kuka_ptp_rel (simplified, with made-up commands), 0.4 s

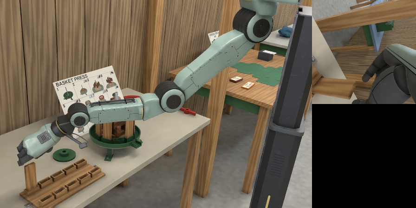R joints -38 42 45 -8 -36 -45, 745 475 167, 61 -19 -77, 29 96 0, 26, tips 19 25 148, 20 88 150, 8 52 89, -13 49 80. Torso joints 748. Base. Camera -31 1373 930, 29 -86 -41, -93 -35 8

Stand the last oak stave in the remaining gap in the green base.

PTP_REL {A1 0.07, A2 1.01, A3 -6.02, A4 -0.24, A5 5.05, A6 0.22}
GRIP(26.5)
